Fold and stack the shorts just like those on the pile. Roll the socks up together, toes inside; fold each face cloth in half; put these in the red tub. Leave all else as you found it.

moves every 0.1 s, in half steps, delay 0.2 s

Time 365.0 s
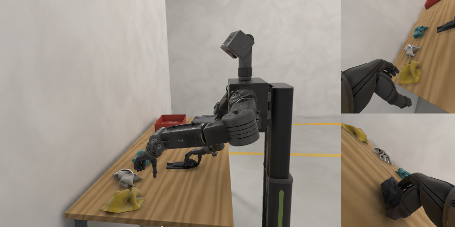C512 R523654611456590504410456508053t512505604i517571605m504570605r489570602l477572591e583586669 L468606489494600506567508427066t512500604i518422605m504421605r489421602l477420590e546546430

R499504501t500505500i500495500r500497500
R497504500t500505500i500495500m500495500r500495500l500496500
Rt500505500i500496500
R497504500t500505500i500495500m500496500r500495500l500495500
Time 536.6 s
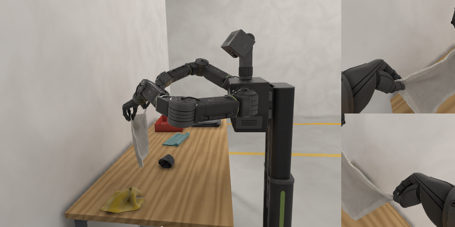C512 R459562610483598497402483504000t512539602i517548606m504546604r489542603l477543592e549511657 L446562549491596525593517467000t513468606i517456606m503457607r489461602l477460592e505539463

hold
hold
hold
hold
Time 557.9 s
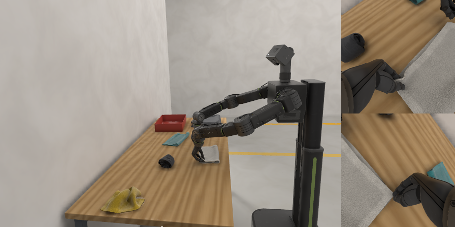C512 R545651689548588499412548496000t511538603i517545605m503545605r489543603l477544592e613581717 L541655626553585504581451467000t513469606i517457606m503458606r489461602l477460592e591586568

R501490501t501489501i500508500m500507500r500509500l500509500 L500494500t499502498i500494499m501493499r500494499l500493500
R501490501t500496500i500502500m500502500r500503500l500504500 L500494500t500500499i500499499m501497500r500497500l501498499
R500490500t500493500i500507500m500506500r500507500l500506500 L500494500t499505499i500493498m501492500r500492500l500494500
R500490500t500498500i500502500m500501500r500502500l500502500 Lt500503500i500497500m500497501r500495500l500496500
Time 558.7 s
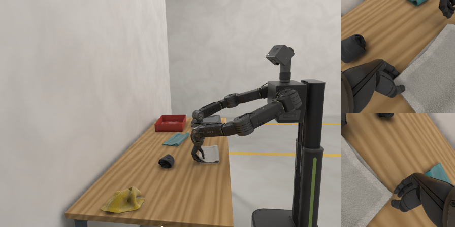C512 R545649689547588498412547496018t512524604i518555605m503555605r489556603l477557592e613580717 L541654627553585504581451467014t513474604i517447605m504447605r489448602l477446592e591585568

R503484500500502506500t500493500i500506500m500506500r500506500l500506500 L494486500503500506500t500507500i500494500m500493500r500493500l500493500
R504478502501504510500t500498500i500501500m500501500r500501500l500502500 L490478498504498510500t500503500i500498500m500498500r500497500l500497500
R506474500501506516500t501494500i500505500m500505500r500505500l500505500 L486472497504496513500t500508500i500493500m500493500r500492500l500492500
R506472500499506517500t501498500i500502500m500502500r500502500l500502500 L485470495504496516500t500502500i500498500m500498500r500498500l500498500
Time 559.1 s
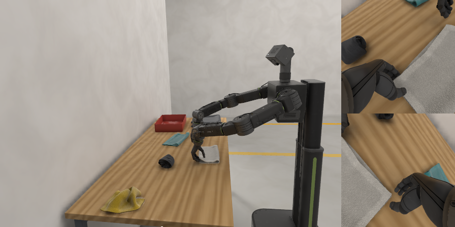C512 R544647689546589498411546497028t512519604i518560606m503560605r489560603l476562592e613579719 L540652627552585504581452466025t512479604i518442605m504441605r489441602l477440592e591585567

R506472500499506517500t500495500i500505500m500505500r500505500l500505500 L485470495505496517500t500506500i500494500m500494500r500495500l500495500
R506470500499506517500t500498500i500502500m500502500r500502500l501502500 L485470495505496517500t500502500i500498500m500498500r500498500l500498500
R507468499499508520500t500495500i500504500m500504500r500504500l501504500 L490466495505496520500t500504500i500496500m500496500r500496500l500496500
R508466500498508521500t500498500i500502500m500502500r500502500l500502500 L496460496506494521500
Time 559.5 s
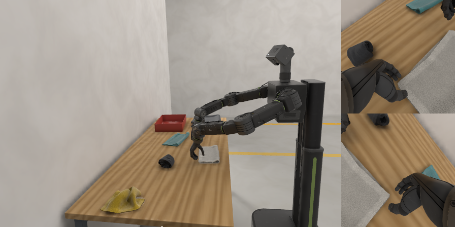C512 R545643689538592497408538499036t513515604i518564606m503564605r489564603l476566592e616577726 L537648626545589507586460467036t512485604i518437605m504436605r489436602l477434592e592583564

R508466500498508524500t500496500i500504500m500504500r500504500l500504500 L503456494507494526500t500503500i500497500m500497500r500497500l500497500
R508466500496508525500t500498500i500502500m500502500r500502500l500502500 L506454495507494526500
R508466500497508527500t500496500i500503500m500504500r500504500l500503500 L506454495507494526500t500503500i500498500m500498500r500498500l500498500
R508466500497508527500t500498500m500502500r500502500e520486533 L506454495507494526500i500498500m500498500r501498500l500498500e514480460
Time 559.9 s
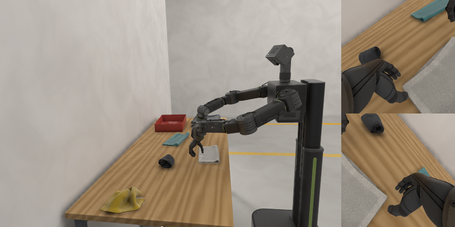C512 R545638689527596495404527503043t512512604i518567606m503567605r489568603l477570592e619575732 L536642625533594511591472469042t512488604i518433605m504433605r489433602l477431592e593581557

R508466500499508525500t500496500i500503500m500503500r500503500l500503500 L504456496509494527500i500498500
R508468500498508524500t500498500 L506456495509496527500t501502500i500498500m500498500r500498500l500498500
R510466499496508525500t500496500i500503500m500503500r500503500l500502500 L507456496507496526500i500498500r500498500
R508468500498506524500l500501500 L506458495506496524500
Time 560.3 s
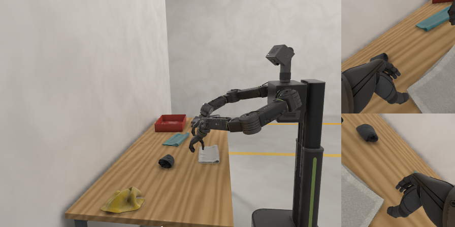C512 R545633689512599493401513507049t512508604i518570606m503570605r489571603l477573592e623573737 L535636625519597516595486471046t512490604i518431605m504431605r490431602l477428592e596578550

R507476499498504518500i500502500 L506468497506496519500t500501500
hold
R503494500
hold
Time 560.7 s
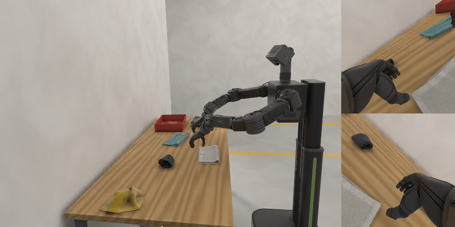C512 R546629689500600491401501511055t512506604i518573606m503573605r489573603l477575592e625573741 L536630624506598520596499473049t513491604i518430605m504430605r490429602l477427592e598577546

hold
hold
hold
hold
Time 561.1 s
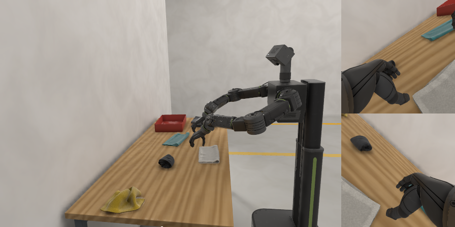C512 R546629689499600491401500511055t512505604i518573606m503573605r489573603l477575592e626573741 L536629624505598520596501473049t513492604i518430605m504430605r490429602l477427592e598577546

hold
R504498502
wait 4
B501502500
B504506500
B509513500
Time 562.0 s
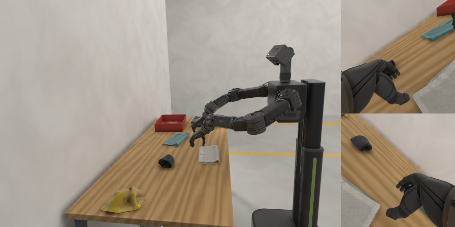C512 R546629689499600491401500511055t512505604i518573606m503573605r489573603l477575592e626573741 L536629624505598520596501473049t513492604i518430605m504430605r490429602l477427592e598577546

B514521500
B518528500
R497500494 L497502494 B523534500
B527540500
